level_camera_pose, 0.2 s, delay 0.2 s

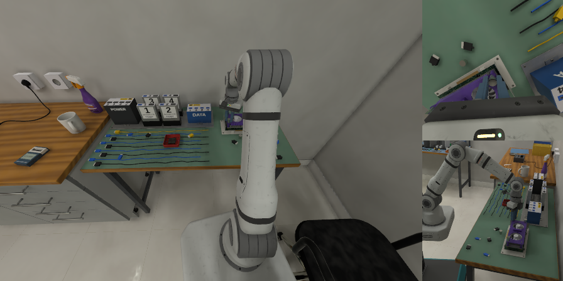R 103 498 643, 0 100 0, -91 0 41, 17. Camera 590, 0 72 69, 100 0 0
R526625411500600500409500541017

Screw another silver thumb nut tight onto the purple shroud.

R526624411500600500476500597000
